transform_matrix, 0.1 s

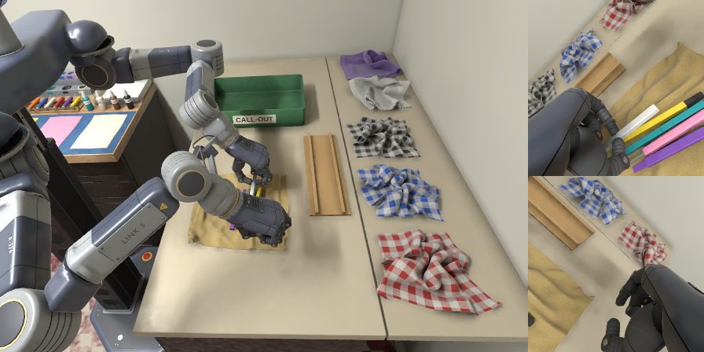R 552 -245 86, 0 0 -100, 99 13 0, 9, tips 18 30 106, 18 64 108, 6 43 74, -10 40 66, -22 39 60. L 516 -49 41, 0 0 -100, -99 15 0, 0, tips 19 -35 107, 19 -54 108, 7 -45 63, -10 -42 56, -22 -41 51. Base. Camera 602 -637 641, -7 71 -70, 100 4 -7
right matrix: -0.133 0.991 0.000 0.552 0.991 0.133 0.002 -0.245 0.002 0.000 -1.000 0.086; gripper: 0.009; thumb: 0.018 0.030 0.106; index: 0.018 0.064 0.108; middle: 0.006 0.043 0.074; ring: -0.010 0.040 0.066; little: -0.022 0.039 0.060
left matrix: -0.152 -0.988 -0.003 0.516 -0.988 0.152 0.002 -0.049 -0.001 0.003 -1.000 0.041; gripper: 0.000; thumb: 0.019 -0.035 0.107; index: 0.019 -0.054 0.108; middle: 0.007 -0.045 0.063; ring: -0.010 -0.042 0.056; little: -0.022 -0.041 0.051
base: 0.000 0.000 0.000

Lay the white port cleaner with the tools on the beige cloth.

right matrix: -0.134 0.991 0.000 0.552 0.991 0.134 0.002 -0.245 0.002 0.000 -1.000 0.087; index: 0.017 0.064 0.108
left matrix: -0.160 -0.987 0.001 0.506 -0.987 0.160 -0.001 -0.078 0.001 -0.001 -1.000 0.036; gripper: 0.001; thumb: 0.020 -0.045 0.102; index: 0.021 -0.045 0.102; ring: -0.010 -0.043 0.056
